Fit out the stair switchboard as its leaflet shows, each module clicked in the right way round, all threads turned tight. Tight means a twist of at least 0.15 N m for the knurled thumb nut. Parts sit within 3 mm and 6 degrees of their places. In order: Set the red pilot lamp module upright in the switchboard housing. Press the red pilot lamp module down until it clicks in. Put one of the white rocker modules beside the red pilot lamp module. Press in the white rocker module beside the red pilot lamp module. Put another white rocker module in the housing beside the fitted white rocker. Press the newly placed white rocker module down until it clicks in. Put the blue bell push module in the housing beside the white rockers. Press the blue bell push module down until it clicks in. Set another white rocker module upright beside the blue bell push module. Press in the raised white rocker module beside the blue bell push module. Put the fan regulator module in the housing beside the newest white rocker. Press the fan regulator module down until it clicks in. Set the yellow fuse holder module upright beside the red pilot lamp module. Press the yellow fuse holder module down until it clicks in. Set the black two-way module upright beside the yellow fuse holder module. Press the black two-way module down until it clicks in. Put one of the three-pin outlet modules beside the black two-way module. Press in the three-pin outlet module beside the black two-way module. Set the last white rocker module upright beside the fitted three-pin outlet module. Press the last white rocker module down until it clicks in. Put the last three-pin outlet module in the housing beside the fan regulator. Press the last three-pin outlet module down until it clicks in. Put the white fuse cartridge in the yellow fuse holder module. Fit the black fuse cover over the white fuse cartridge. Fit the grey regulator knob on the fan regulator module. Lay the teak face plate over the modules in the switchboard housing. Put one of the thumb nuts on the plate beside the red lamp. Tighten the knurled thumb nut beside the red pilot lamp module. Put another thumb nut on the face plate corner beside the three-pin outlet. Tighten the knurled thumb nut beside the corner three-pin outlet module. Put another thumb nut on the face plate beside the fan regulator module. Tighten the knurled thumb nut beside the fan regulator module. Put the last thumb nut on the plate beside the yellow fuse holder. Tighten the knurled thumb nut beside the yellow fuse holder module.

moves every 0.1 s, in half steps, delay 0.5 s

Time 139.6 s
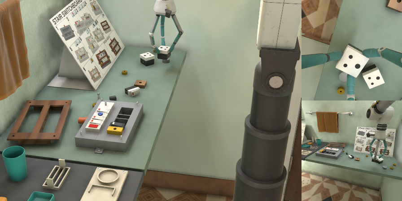C530 R512671654500600500408500539044t500475698i527514699m473513699e595557650

R452498347499492502500
R451498348499492502500
R451498348499494502500e407568464
R451498348499494502500e401566456
R451498348499492502500e398562448
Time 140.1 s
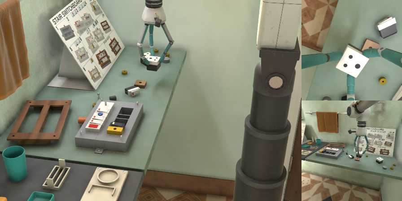C530 R501670623500600501406500534044t500475698i527514699m473513699e583567649

R453498347500492500500
R453498347499492502500
R453498347501494503500
R454498352501494503500i474491492m526490492
R460508375501494503500
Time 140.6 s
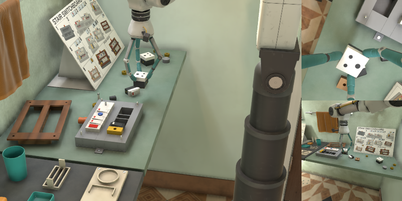C530 R491670594499600500404499529044t500475697i527514699m473514699e564583643

R472520406e444528438
R485518445
R495510474
hold
hold
